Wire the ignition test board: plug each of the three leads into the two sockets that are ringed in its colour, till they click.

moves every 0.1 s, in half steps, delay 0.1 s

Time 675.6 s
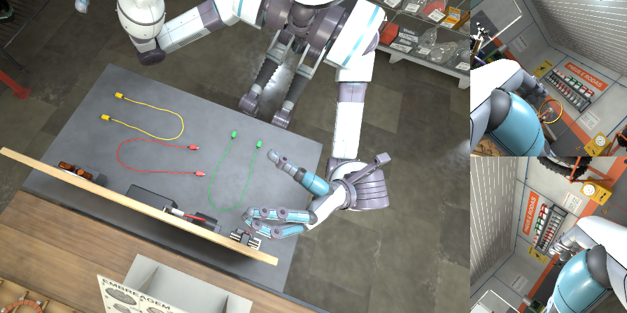C570 R411593368481482403405478522119t521486652i530630654m506630655e423718446 L523613276408495540537530588119t521513652i530370654m506370654e623726316

hold
R500496500e504502491 L500496500
R502488501e516502469 L502488501e506486499
R502478501e525496454 L500476503e509474502
R502466501e529488452 L502468501e509464502
R500458503e529476454 L502460501e508456503
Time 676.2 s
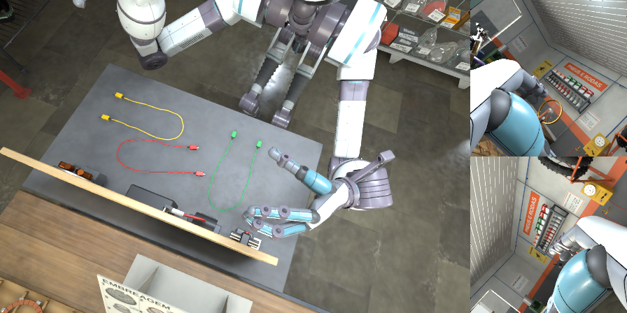C570 R411589368482482403405478522119t521486652i530630654m506630655e426717441 L523609277408494540537530588119t521513652i530370654m506370654e624722316

R500452503e528468456 L502452501e509450502
R502444501499500502500e525460454 L502444501e506444499
R503446500e523458460 L500448500e504448498
R500454500e520462470 L500454500e504454501
R500460500e518464476 L500458500499500502500e505456504
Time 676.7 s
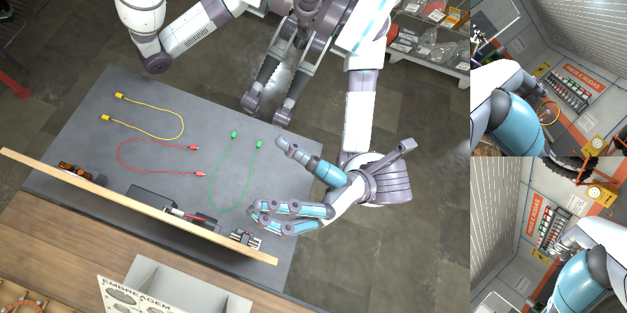C570 R412575368482482403405477522119t521486652i530630654m506630655e433708429 L523595277409495540537530588119t521513652i530370654m506370654e625709317

R500458500e517462478 L500456500e503456502
R499458502e517464480 L500460500e502458504
R499458502e517462480 L500460500e502456504
R500456500e518460479 L500458500e503454502
R502454501e518458479 L500454500e503452502
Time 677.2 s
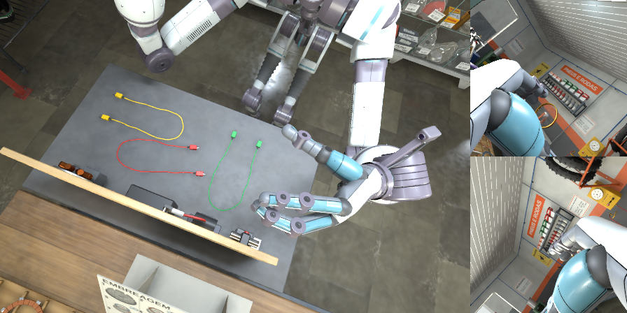C570 R412564368482482403405477522119t521486652i530630654m506630655e437697423 L523583277409494540537531588119t521513652i530370654m506370654e626697317

R503454500e518458479 L499454502e503452502
R500456500e519458482 L500454503e503452502
R500456500498500499500e519460482 L502456501e502454504
R502460501e521462486 L500460500e504456505
R502458501e521460486 L500458500e504454505
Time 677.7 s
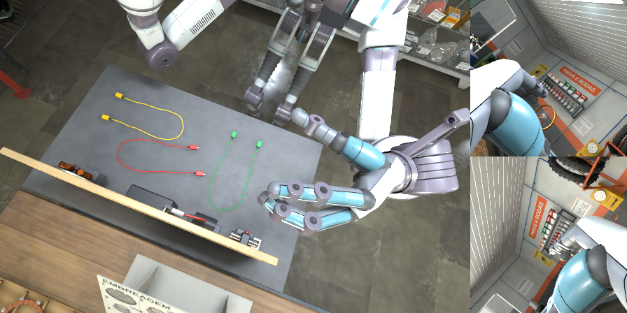C570 R412551369482481403405478522119t521486652i530630654m506630655e443684417 L523570277409494540537531588119t521513652i530370654m506370654e627681318

R499454502e523456482 L502454501e502452507
R499456502e525458484 L500456500e504452508
R500460500e529460484 L500460500e504454508
R501460498e532460484 L501460498e504454511
R500464497e536462485 L500466497e505454514
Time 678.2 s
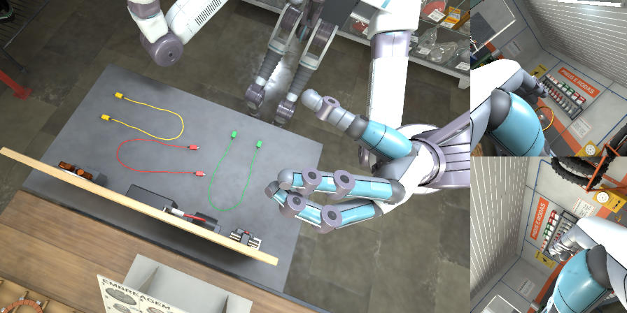C570 R412540369482481403405478522119t521486652i530630654m506630655e449674413 L523559278409494540537531588119t521513652i530370654m506370654e628671320

R498472499e541470488 L498474496e507458518
R498484496e541480488 L497488498e507470518
R498496493503502500500e534488485 L497498498501500498500e504484511
R496506492e519498484 L496506495
L498502496
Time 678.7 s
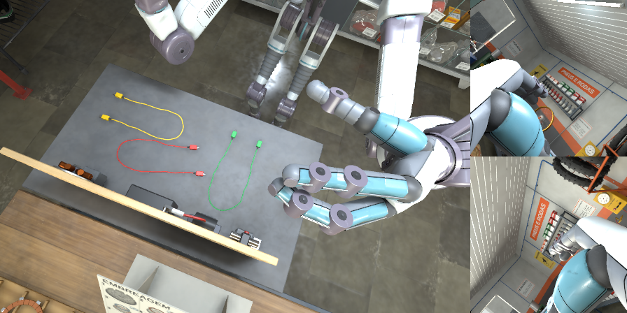C570 R412536368482482403405478522119t521486652i530630654m506630655e459668410 L523556277409494540537530588119t521513652i530370654m506370654e629662324

hold
hold
hold
Rm500499500
Ri498500500m500485501
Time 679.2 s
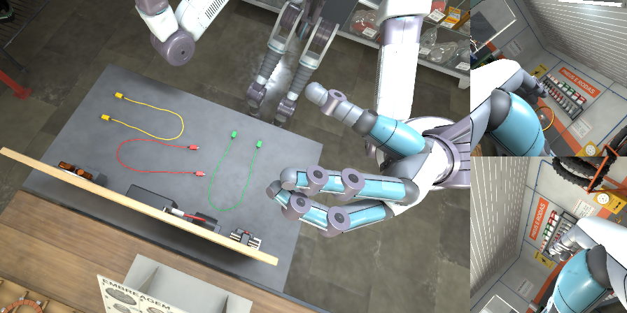C570 R411536367481482403405478522119t521486652i530630654m506630655e460668409 L523555277409494540537530588119t521513652i530370654m506370654e629662324

R500498500i495500500m500447484
Ri493500499m502430455
Ri494500499m503447446
Rm502478460
hold
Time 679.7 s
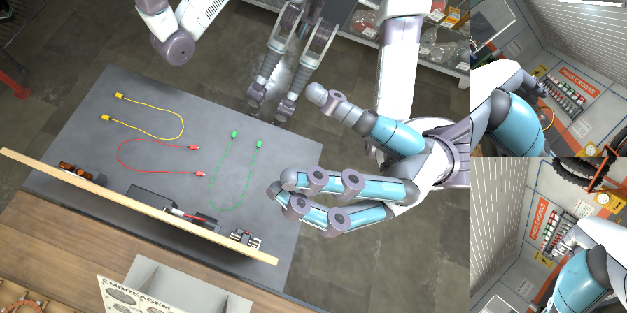C570 R411536367481482403405478522086t521486652i522629653m508557606e460668409 L523555276409494540537530588119t521513652i530370654m506370654e629662324

Rm500498492
Rm500499495
hold
hold
hold
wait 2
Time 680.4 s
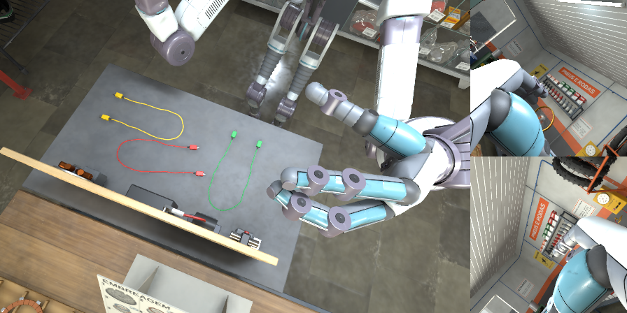C570 R411536368481482403405478522085t521486652i522629653m508554593e460667409 L523555276409494540537530588119t521513652i530370654m506370654e629662324

R504512495503496500500t500503501i500489502
R509530492507492498500t500507501i500486502
R515552486514488498500t500510501i500485501 L500500500
R523570480520484497500t500510500i500489500
R529590472525480496500t500510500i500489500
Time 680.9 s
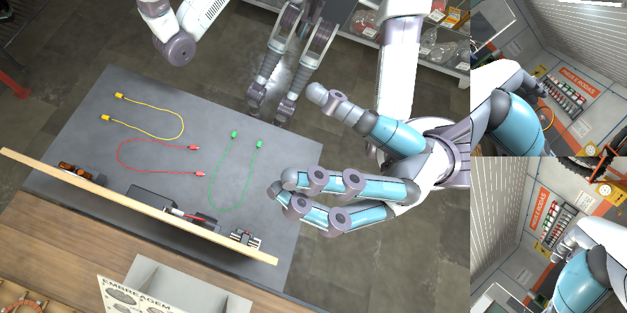C570 R414544365488490401404477515068t522495653i522613654m508554593e460671411 L523555276409494540537530588119t521513652i530370654m506370654e629662324

R532604467529476494500t500510500i500489495
R534610468531476496500t500511500i501489490
R534610468531474496500t500510499i502491485
R534610465531474498500t500510494i502492486e505542554
R532610464532474501500t502511486i502491491
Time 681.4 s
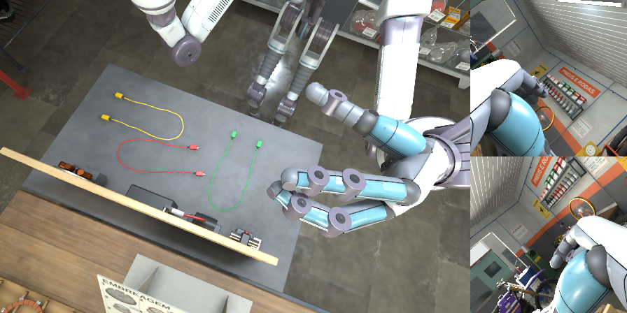C570 R424574356509515402403481488043t522511653i524595641m508554593e463684422 L523555276409494540537530588119t521513652i530370654m506370654e629662324

R532610464530474503500t502511481i501490496
R534612465532472504500t501509486i501492499
R533612462532472507500t500508493
R533610462531472508500t500509498
R533612462528472506500t500499502i500498499
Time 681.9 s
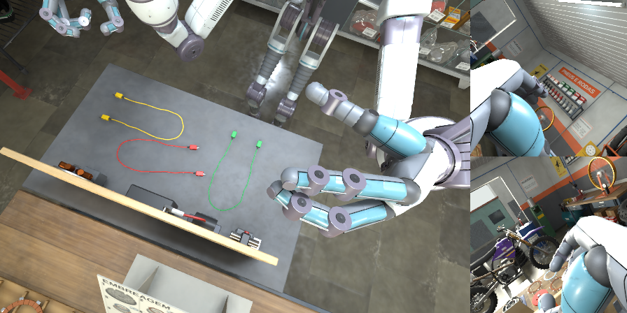C570 R434605346530543415410484460021t524527633i526584635m508554593e465694436 L523555276409494540537530588119t521513652i530370654m506370654e629662324

R533614462525472506500t501506499i502490497m500500497
R533614462521472506500t500501499i500499500m500501500
R533612462516472505500t500505499e523526530
R532614461512470501500i499505502e529528524
R534614461508468499500e531528526
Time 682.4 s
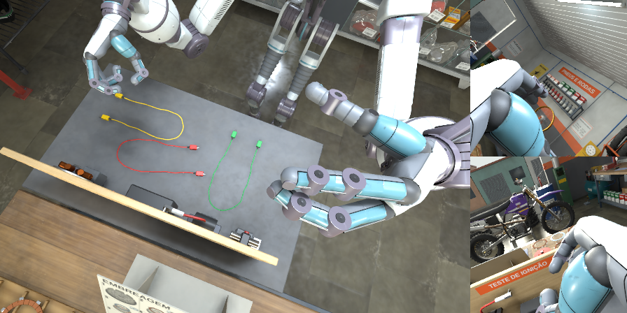C570 R444636337547560435425489435015t524533633i526581635m508555593e469701447 L523555276409495540537530588119t521513652i530370654m506370654e629662324

R534614461506468499500e528524523
R533614462504470501500e527520518
R533616462506470499500e524518511
R534616461506468499500e518512503
R533616460504470501500e514506498
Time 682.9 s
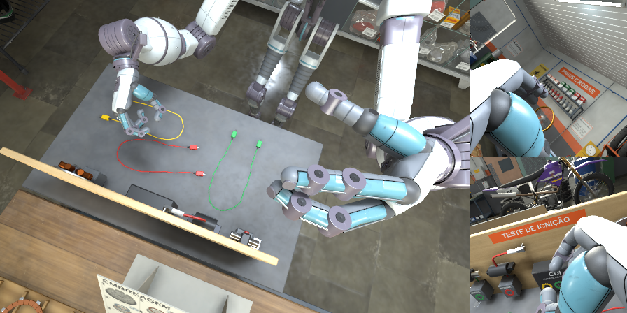C570 R454668327564563456447494415014t524534633i526582635m508555593e476707452 L523555277409494540537530588119t521513652i530370654m506370654e629662324

R533614460504470501500e512502491
R534614461506470502500e508500483
R533616462506470502500e507498478
R536614465505472504500
R538610466504474505500
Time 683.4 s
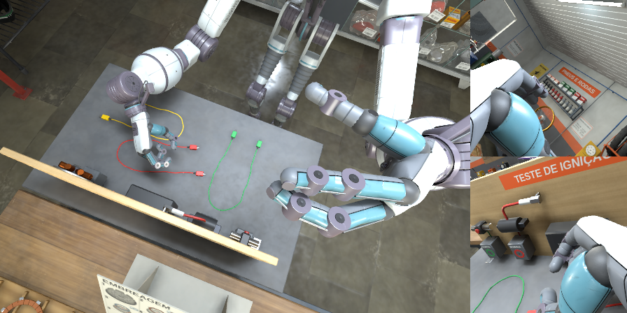C570 R464699318572566479474498403014t524534633i526582635m508555593e479708449 L523555276409494540537530588119t521513652i530370654m506370654e629662324

R538600473504480508500
R533582480503488510500
R526558489503494510500
R521538496502498507500
R508518499501500506500
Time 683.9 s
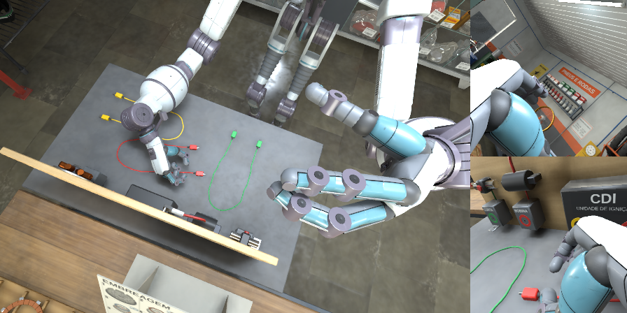C570 R473721312570571492488500401014t524534633i526582635m508555593e482708444 L523555276409494540537530588119t521513652i530370654m506370654e629662324

hold
hold
R500500500
R503500500
R513504500500502500500
R526508499498504499500
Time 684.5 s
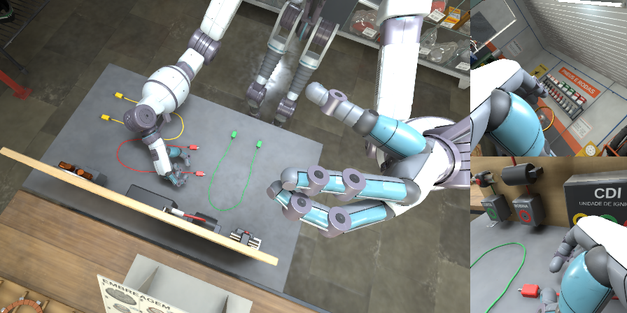C570 R474723312569572492488500401014t524534633i526582635m508555593e483708444 L523555276409494540537530588119t521513652i530370654m506370654e629662324

R540516500498504499500
R546520499500504500500e519516522
R536524499500504500500e499508524
R518526499e496502519
R507524500
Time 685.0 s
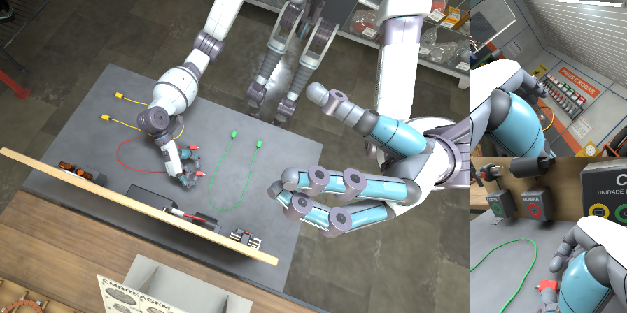C570 R483727312569572489485499401014t524534633i526582635m508555593e486711449 L523555276409494540537530588119t521513652i530370654m506370654e629662324

R503518500
hold
R500502500
Rm501499500
hold
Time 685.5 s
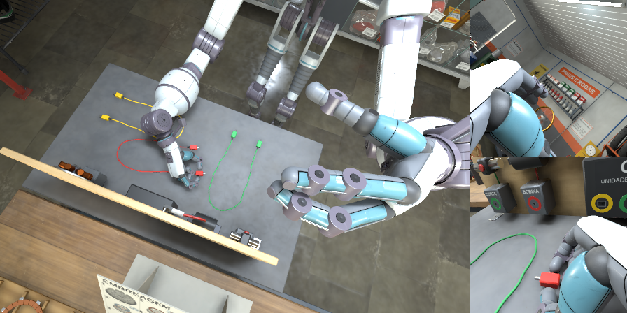C570 R484731312569572489484499401014t524534633i526582635m508555593e487712450 L523555276409494540537530588119t521513652i530370654m506370654e629662324

hold
R500504500
R500506500
Rt499499500
Rm499500500
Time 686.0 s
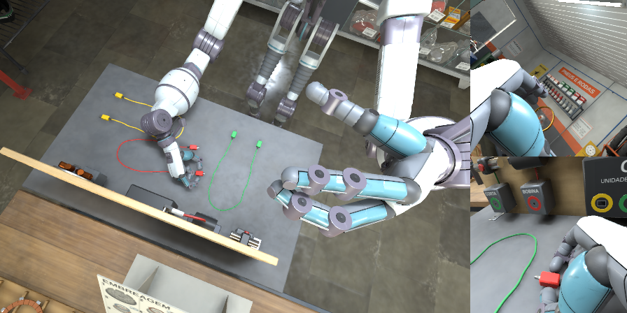C570 R484731312569572489484499401014t525534633i526582635m509554593e487712450 L523555277409494540537530588119t521513652i530370654m506370654e629662324

hold
hold
R500502500t499503501i500497500
Rt499504501i500495500
hold
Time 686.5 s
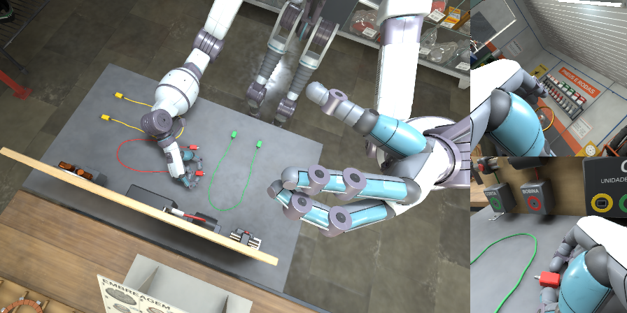C570 R484731312569572489484499401013t525534633i526581635m508554593e487712450 L523555277409494540537530588119t521513652i530370654m506370654e629662324

Rt499503500i500495500
R500504500i501495500
Rt499502500i501495500
Rt499503500i501495500
R500502500t499499500i500499500
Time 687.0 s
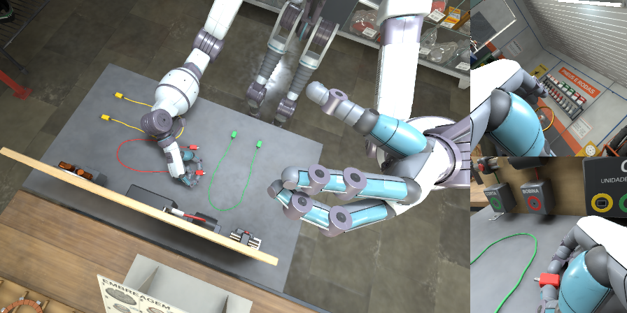C570 R484731312569572489484499401006t525538633i527574636m508554593e487712450 L523555277409494540537530588119t521513652i530370654m506370654e629662324

R500500500t500506497i501493496m500500498
R501494498t500514494i502487493m501500496
R504476495t501516493i503485492
R506458489500504500500t501512496i502489495m500500496
R509450484503512500500t501508497i502492496m500500496
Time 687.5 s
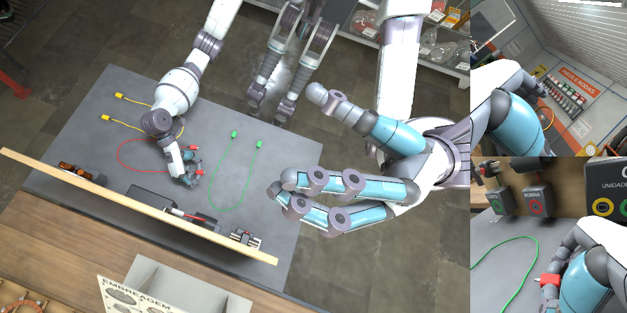C570 R484728311569572488484499401003t524540633i528572635m509554589e486712449 L523555276409494540537530588119t521513652i530370654m506370654e629662324

R514452481506520499500i501492496m500500496
R518460479507530500500i501491496m500500496e516508502
R520470480510540500500t501510496i501489495m500500496e508508513
R520478483513548500500t501512495i502488494m500500496e518512513
R519482484512554497500t502514494i503486493m500500497e518510509
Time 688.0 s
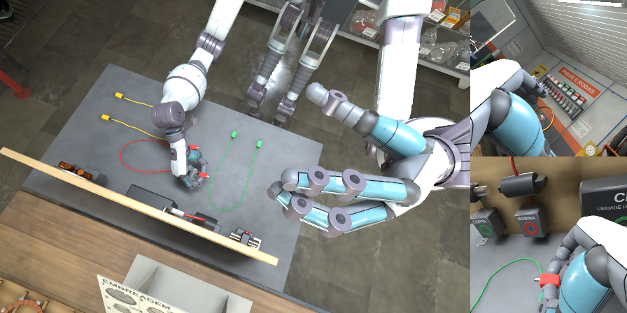C570 R488717305564573476458506409003t524539633i527572635m509554582e488712449 L523555276409494540537530588119t521513652i530370654m506370654e629662324

R522486484514554495500t502516493i503485492m500501497e514506505
R522490484514554495500t502518492i503483490e500498497
R520490483512554497500m500502499e498496486
R520494483511554498500e502496477
R522494484507556500500e507494470
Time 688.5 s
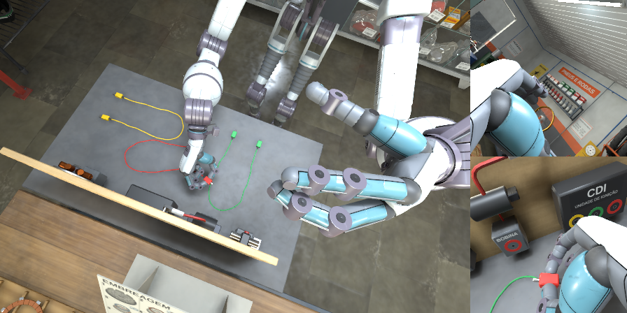C570 R493713300549574455420518442004t525540633i531572636m509556579e490713449 L523555276409494540537530588119t521513652i530370654m506370654e629662324

R522494481505556504500e506488462
R522500481506554509500e496482452
R522504481505554514500e487472440
R520506483505556514500e504474431
R519504482506556515500e543482422
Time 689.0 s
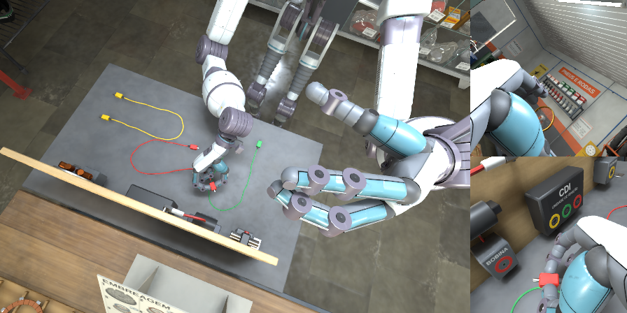C570 R497713295517578439401514490004t524540633i532572636m509556579e490709438 L523555276409494540537530588119t521513652i530370654m506370654e629662324

R521506478509554514500e573486417
R521504476509552514500e578480413
R515510474510546510500e567470418
R508516469511536506500t504517491e542462424
R500518467510524503500e512456434
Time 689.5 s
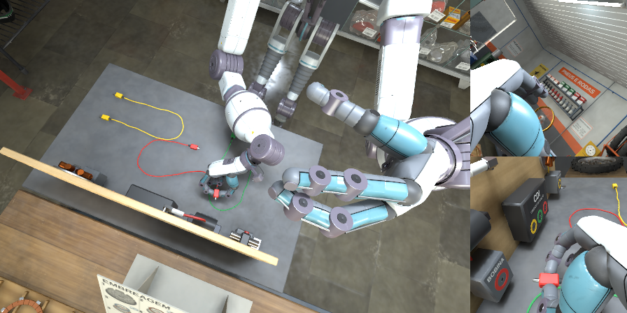C570 R500714289482581445407503536004t524540633i532572636m509556579e506704418 L523555276409494540537530588119t521513652i530370654m506370654e629662324

R494520471509514502500e492460447
R492516477507506500500e486470465
R494512485e488480479
R498506493502500497500t502516492i498484491m500500499e492490491
Rt502512494i498488493
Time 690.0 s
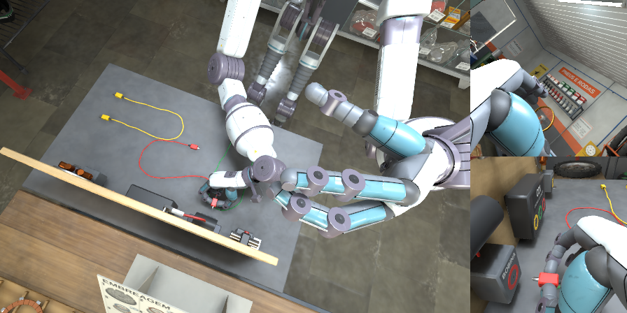C570 R499719283476584452410500545004t526540633i531572636m509556579e506695405 L523555276409494540537530588119t521513652i530370654m506370654e629662324

R500500500t501508497i499492496m500500498
Rm500500499
hold
Rm500500501
R499500494500498500500
R497500488e487486490
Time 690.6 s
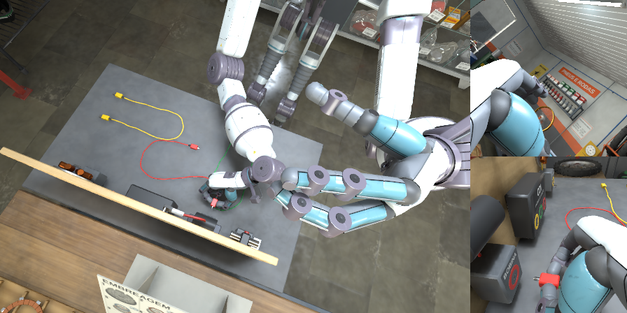C570 R499719283477584452410501544004t526539633i527572636m509556577e505695405 L523555276409494540537530588119t521513652i530370654m506370654e629662324

R493500482500498500500e479478484
R491498478499496502500t501509496e482478484
R493500480t501508496e491486488
R496500485
R498500493
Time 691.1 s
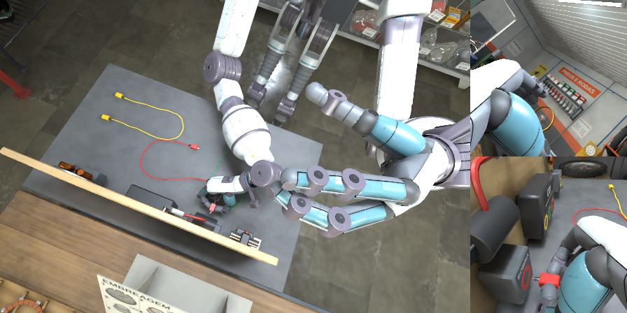C570 R497718278477584451409500542005t526539633i527572636m509556578e502690402 L522555276409494540537530588119t521513652i530370654m506370654e629662324

hold
R500498500
hold
hold
R498500496
R496500492
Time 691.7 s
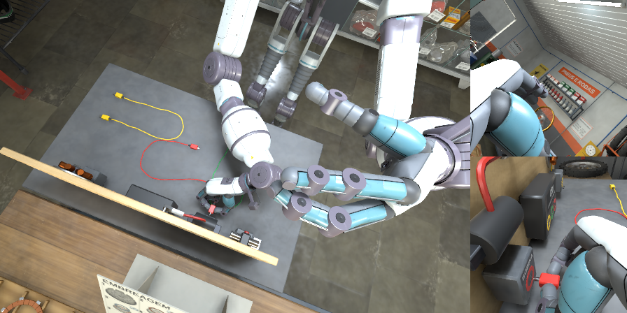C570 R497718277477584451409500542005t526539633i527572636m509556578e502690401 L523555276409494540537530588119t521513652i530370654m506370654e629662324

R494500491e493490492
R496500492e486488492
R498500493e486486492
R498500493t501510496i502491495e490486490
R497500490498502499500t501512495i502489494e496490492
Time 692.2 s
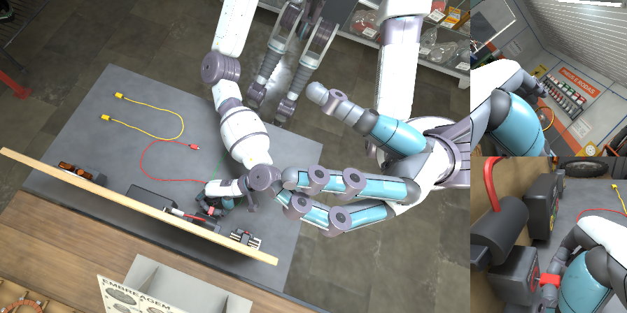C570 R496718275477584451409500542005t525539633i527572635m509556578e500688399 L523555277409494540537530588119t521513652i530370654m506370654e629662324

R497504490t502513495i503487493
Rt503515494i503485492
R498500493t503516493i503484491
Rt503517492i503483490
hold
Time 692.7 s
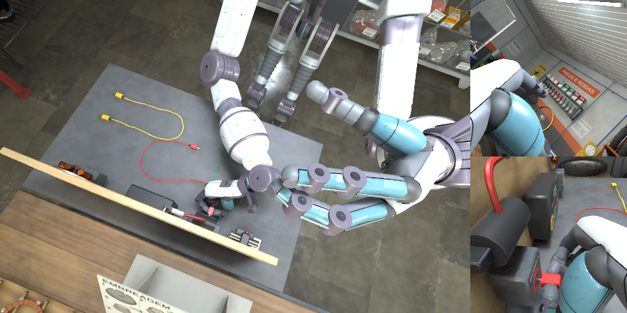C570 R496718275477584450410501543004t524540632i527572635m509556578e500687398 L523555277409494540537530588119t521513652i530370654m506370654e629662324

R498500493500500503500t504520491i504480488
R500500490505502514500t504522489i505478486e501478478
R500498487509504522500t505523489i505477486e499460464
R498496486506504515500e500462467
R497498488502504501500e500476480
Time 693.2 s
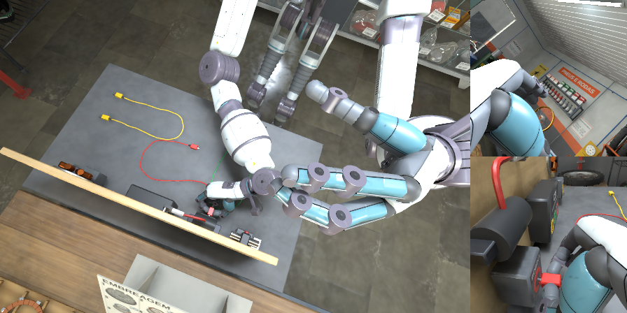C570 R496718274469583453411492544004t523540632i527572636m509556578e499683395 L523555277409494540537530588119t521513652i530370654m506370654e629662324

R496500489492504477500t504522488e488498503
R496500489486502459500e480514520
R494500488487500468500
R496498489496500489500
R497498488504500508500
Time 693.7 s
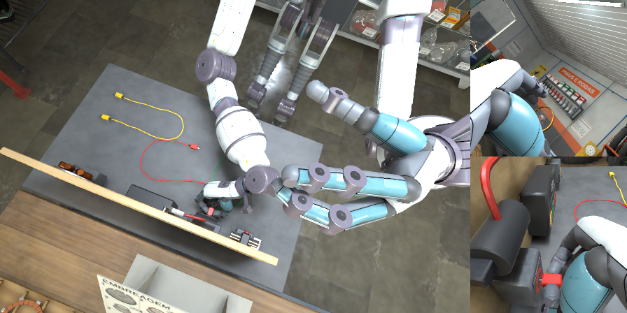C570 R496718274483584448412511546003t522541632i527573636m509556578e496684397 L523555277409495540537530588119t521513652i530370654m506370654e629662324

R498500489510500520500
R498498489507500518500
R497498488502500507500
hold
hold
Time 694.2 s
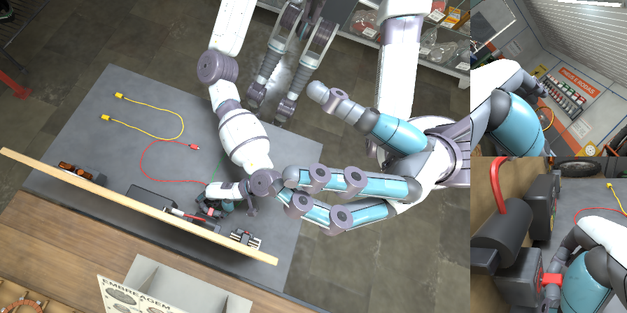C570 R496718274475583451412500547003t521541632i527573636m509556578e498682395 L523555277409494540537530588119t521513652i530370654m506370654e629662324

R497500490
R497500490502500501500
R498500489504500511500e500476480
R500500487507502520500e501462468
R498500486505502516500e503464470
R495500486500502503500e499478482
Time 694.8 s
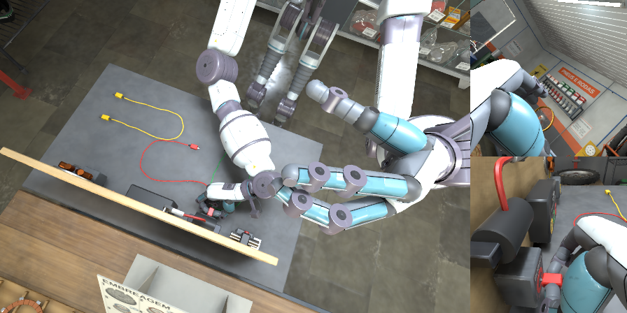C570 R496718274468582453412493547003t521541632i527573636m509556578e497679392 L523555277409494540537530588119t521513652i530370654m506370654e629662324

R495500486492502477500e485498504
R494500488486502459500e473514522
R494500491488500469500
R496500492
R499500492504500508500
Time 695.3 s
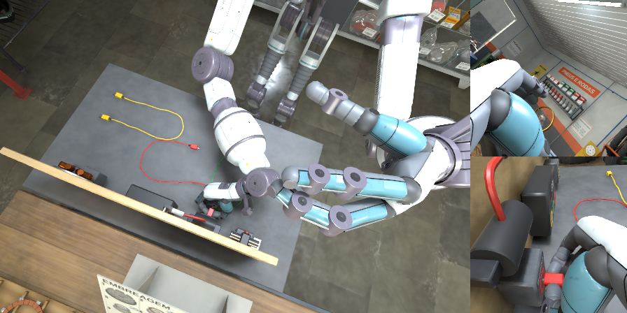C570 R496718272481583448413511548003t520542631i527573636m509556578e493679394 L523555277409495540537530588119t521513652i530370654m506370654e629662324

R499502492510500520500
R499502492508500516500
hold
R498500493
hold
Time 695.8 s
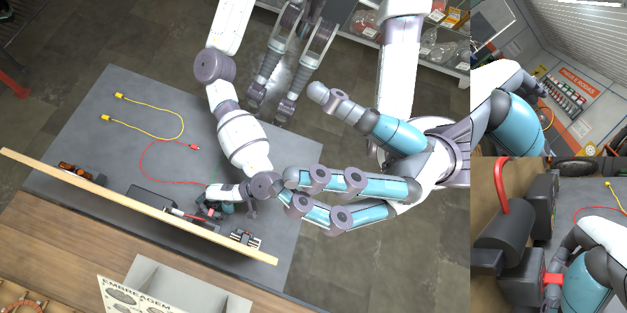C570 R496718272474583451413501549003t521542631i527573636m509556578e495678392 L523555277409494540537530588119t521513652i530370654m506370654e629662324

R498500493502500501500
R499502492506498512500
R497502490509498522500e511474476
R496500489505500516500e507474478
R496500489500500503500e500488490
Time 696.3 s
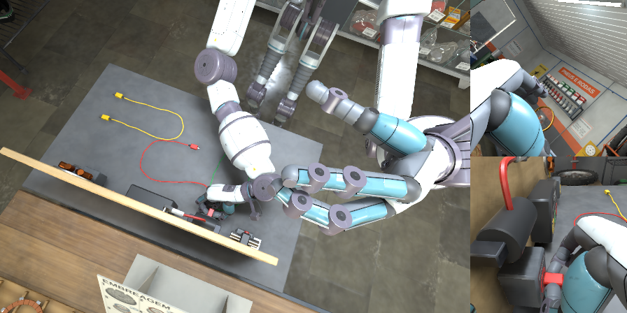C570 R496718272467582453412492548003t521542631i527573636m509556578e496676390 L523555277409494540537530588119t521513652i530370654m506370654e629662324

R496502489492500477500e484506511
R494502491486500459500e471518526
R496502489490500467500
R496502489497498488500
R497502488504498508500
